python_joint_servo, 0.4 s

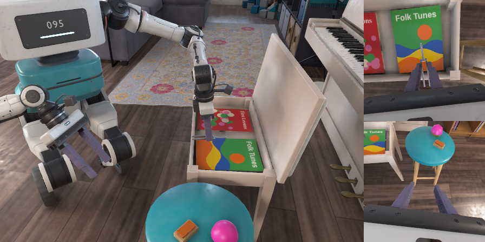R joints 48 37 -71 126 -149 74 -134, 443 -32 557, 51 36 -78, 58 -82 0, 60. L joints 41 63 -53 102 60 -86 -91, 439 395 484, 7 12 -99, 83 -56 -1, 21. Torso joints 57. Camera 1058 -162 1106, -68 47 -56, 57 82 0
right.servo_j([0.829, 0.646, -1.246, 2.202, -2.609, 1.293, -2.340])
right.gripper.move(0.060)
left.servo_j([0.709, 1.101, -0.933, 1.777, 1.053, -1.493, -1.580])
left.gripper.move(0.021)
torso.move(0.057)

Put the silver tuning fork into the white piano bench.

right.servo_j([0.830, 0.646, -1.246, 2.202, -2.610, 1.294, -2.339])
left.servo_j([0.499, 1.362, -0.945, 1.840, 1.112, -1.195, -1.692])
left.gripper.move(0.000)
